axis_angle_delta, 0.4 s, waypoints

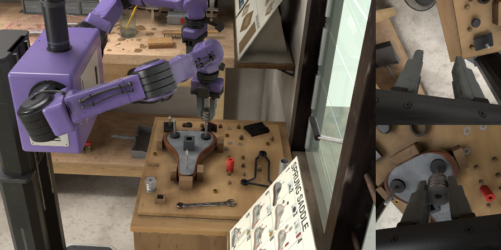R 463 126 951, 0 0 -100, 97 -26 0, 29. L 411 349 1037, 0 0 -100, -43 -90 0, 44. Base. Camera 495 -1299 1793, -5 85 -53, 100 7 1

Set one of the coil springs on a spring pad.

right position: 0.0 0.0 -3.8; rotation: 0.67 -0.74 0.00 0.2; gripper: 2.5
left position: 0.0 -0.1 0.0
base: 0.0 0.0 0.0
